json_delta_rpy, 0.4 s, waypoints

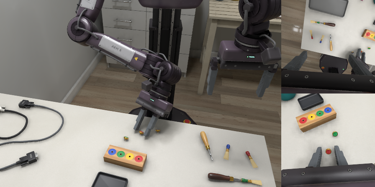R 506 -81 18, 53 -38 -76, -59 -81 0, 33. L 578 149 254, 0 0 -100, 0 -100 0, 110. Camera 1053 -55 610, -78 -5 -62, -6 100 0

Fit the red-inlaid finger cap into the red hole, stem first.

{"right": {"position": {"x": 0.0, "y": -0.9, "z": 0.2}, "grip": 0.00}, "left": {"rotation": {"roll": 0.0, "pitch": -0.1, "yaw": 0.0}}}
